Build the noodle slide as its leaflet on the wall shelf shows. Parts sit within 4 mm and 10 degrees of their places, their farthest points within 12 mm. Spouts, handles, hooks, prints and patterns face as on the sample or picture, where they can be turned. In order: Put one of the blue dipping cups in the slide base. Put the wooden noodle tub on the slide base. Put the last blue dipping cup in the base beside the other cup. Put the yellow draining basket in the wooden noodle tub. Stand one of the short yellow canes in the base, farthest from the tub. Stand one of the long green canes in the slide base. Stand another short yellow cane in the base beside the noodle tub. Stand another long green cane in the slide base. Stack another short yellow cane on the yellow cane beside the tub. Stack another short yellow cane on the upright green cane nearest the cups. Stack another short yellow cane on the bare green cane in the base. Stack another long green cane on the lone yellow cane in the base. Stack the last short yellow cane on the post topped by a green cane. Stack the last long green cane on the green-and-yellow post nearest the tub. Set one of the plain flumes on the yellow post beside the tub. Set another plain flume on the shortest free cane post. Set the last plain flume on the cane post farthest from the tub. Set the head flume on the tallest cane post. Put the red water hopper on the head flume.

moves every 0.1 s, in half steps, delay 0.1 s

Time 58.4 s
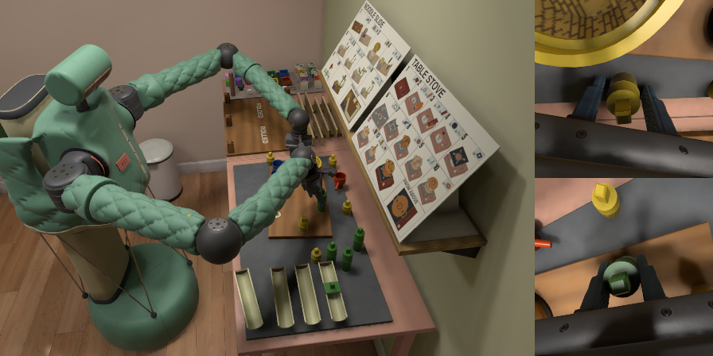C541 R542771521537593497491500400032e459698415 L523785600500600500401500516033e442699693

R497502498 L500498500500500500490
R497500498 L500498500500500500490
L498498499500500500490
hold
hold
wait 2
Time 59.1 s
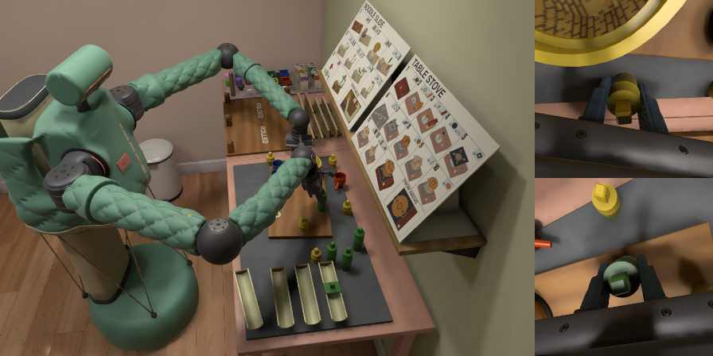C541 R542771521537593497491500400032e459698415 L523785601500600500401500516032e442699693

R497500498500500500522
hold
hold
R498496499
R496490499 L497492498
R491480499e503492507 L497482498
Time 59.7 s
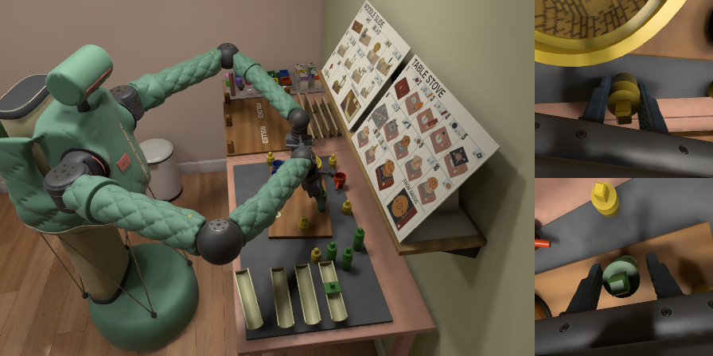C541 R542771521537593497491500400054e459697415 L523785601500600500401500516032e442699693

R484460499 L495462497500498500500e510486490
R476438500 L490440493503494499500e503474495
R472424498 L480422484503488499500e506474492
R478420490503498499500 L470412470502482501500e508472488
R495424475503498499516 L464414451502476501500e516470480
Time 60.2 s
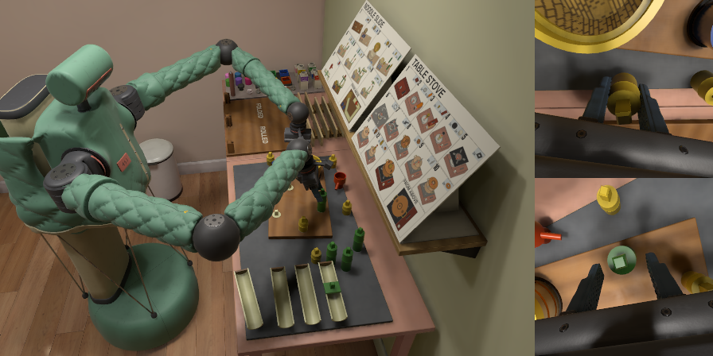C541 R537758521537593497491500400054e456689412 L520772598500600501401500510033e441692694

R512438455 L463426431500474500500e526470469
R530460431 L464444415500474500500e537474457
R544480414 L471462405499474502500
R555496402 L478480398499474502500
R557510403 L485498395497474501500
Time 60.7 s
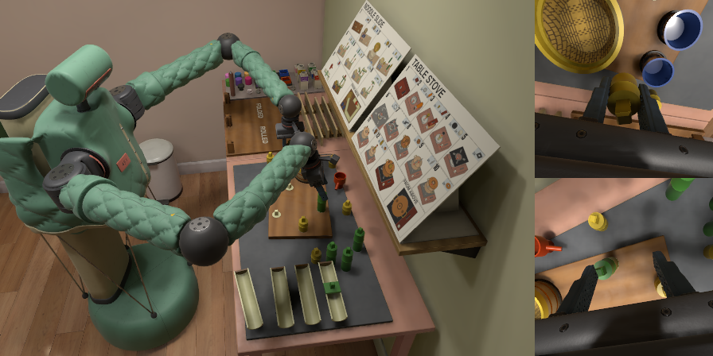C541 R544747505537593498491501400070e450686402 L512757578499600501401500487032e449685684

R557522406 L490518401498474499500e558504426
R556530412498502499500 L496534415498474499500
R552532424 L500544430498476499500
R545532438 L501550452500482500500
R532526457 L499544473500486500500
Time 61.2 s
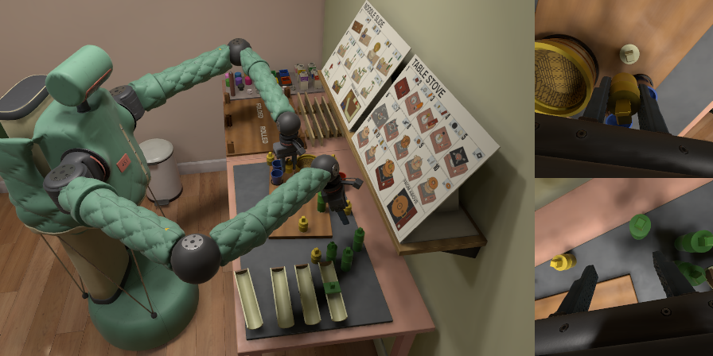C541 R559755483537593497491501400070e447692397 L510765556499600500406499465032e460687669

R518516474 L499530487501492498500
R508506488 L499514494501496498500
hold
L499498502
hold
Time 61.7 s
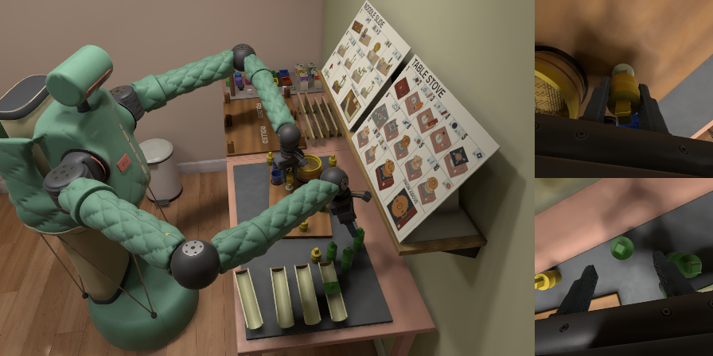C541 R563758477538593497491501400070e447694396 L511771553500600501408500460032e462689667

R499498502499500502500
hold
hold
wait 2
R497496501 L498498503
R496496502 L498498503
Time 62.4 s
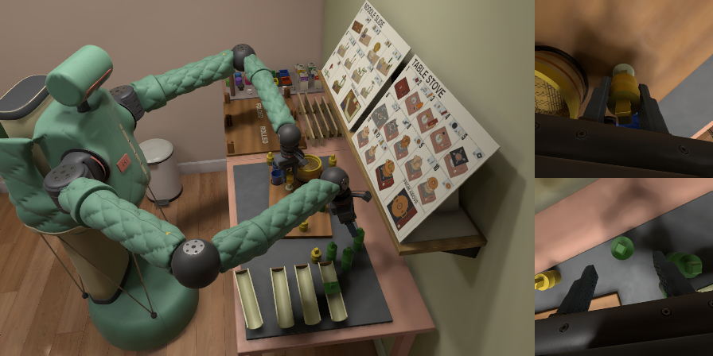C541 R563758478537593497491500400070e447694396 L511771553500600501408500460032e461689667

hold
R499496502
hold
hold
L498506499498496499500
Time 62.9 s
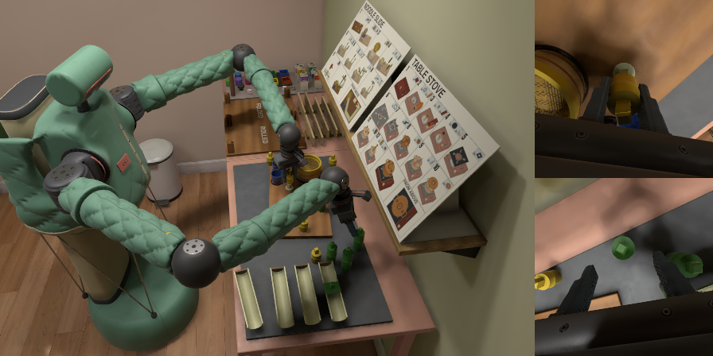C541 R563758478537593497491500400070e447694397 L511771554500600501408500460032e461689667

R497498501 L498516499498494499500
R503508499 L497528501
R510522500 L499530502
R518546498 L499528502
R523560499 L497522501
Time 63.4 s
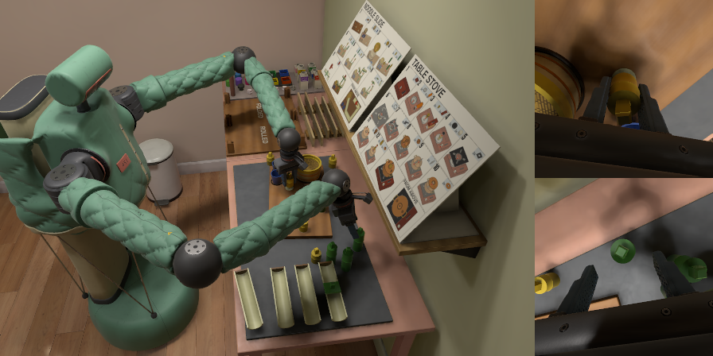C541 R565763478537593497491500400070e448697398 L511777553500600500410500457032e462693667

R524562497e521538529 L497524501
R519550501e520530528 L499524502
R513532499 L497522501
R507516500499500497460 L496522502
R503508499501500498460 L496528502
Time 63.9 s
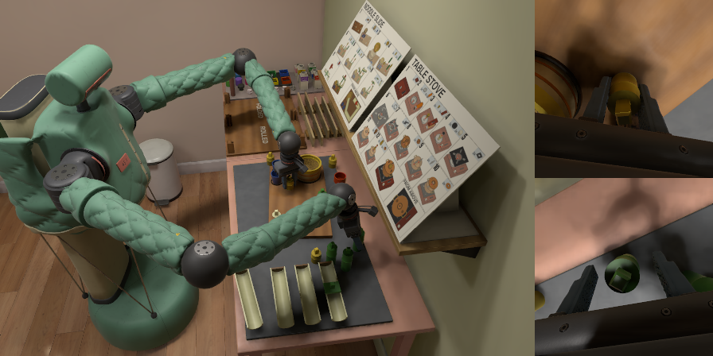C541 R570775477537593497491500400070e451702401 L511780553500600500410500457032e462694666

R500504500500500500460 L496532502
R500500500500500500460 L497518501e506510492
R501498503500500500464 L496504502
L497502501
hold
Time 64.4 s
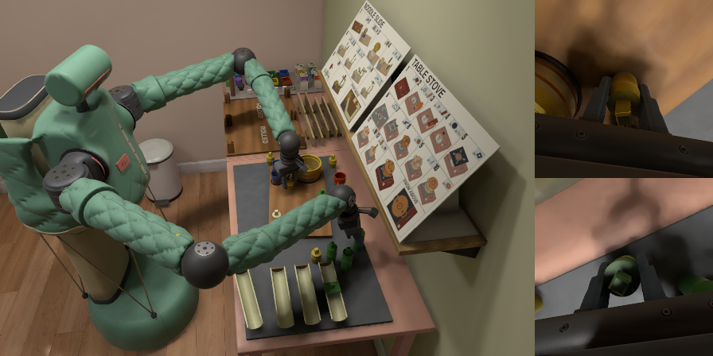C541 R570776477537593497491500400032e451703402 L511780553500600500410500457032e462694666

hold
L497500501500500500522
hold
hold
hold
R497490501 L497492501
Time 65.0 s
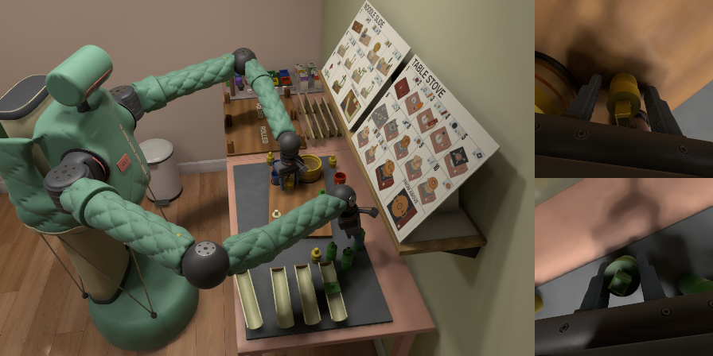C541 R570776477537593497490500400032e451702401 L511780553500600500410500457054e462694666

R497478501 L497482501
R491462506500498500500 L497464501
R480446515500492500500 L497444501
R462436534501484498500 L493432507
R440438551501476498500 L483432518e488474514
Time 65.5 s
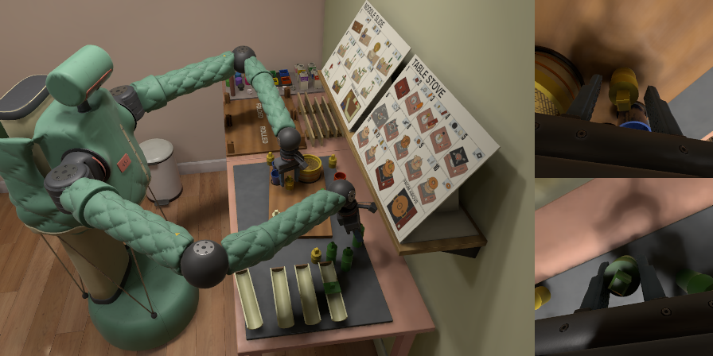C541 R568768479537593499495501400032e449698399 L511772554500600500410500457054e461689668

R424448564501470498500 L473438535500498500516e478476529
R414456572501468498500 L464450556e467484545
R412468571500470500500 L461466575500498500500e454498563
R409476569502472501500 L462482588500498500500e446506572
R403480567502470501500 L460496597e440512573
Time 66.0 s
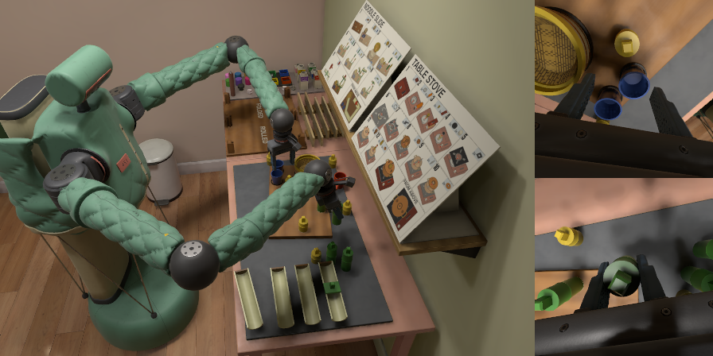C541 R548757497538592509521501402032e445693394 L503759567501600500410500456070e449684683

R399486562502470501500 L460506597502498501500e440518570
R396494552502470501500 L464514592e440524566
R393500546500470500500 L467522587500498500500e440522559
R391510539499470502500e492510490 L472530576
R392518533499472502500e492508490 L478530560
